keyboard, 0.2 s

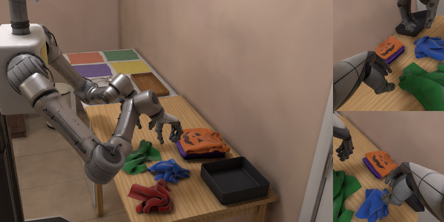R 31 813 1384, 0 100 0, 85 0 53, 32, tips 15 26 134, 25 75 136, 6 75 135, -11 75 131. L -67 847 1553, 0 100 0, -99 0 -10, 30, tips 15 -27 135, 24 -74 135, 6 -74 135, -11 -75 131. Base. Camera 1747, 2 44 90, 100 -4 0

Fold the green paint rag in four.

R> a7 f4 x1 L> d2 s1 e1 x1
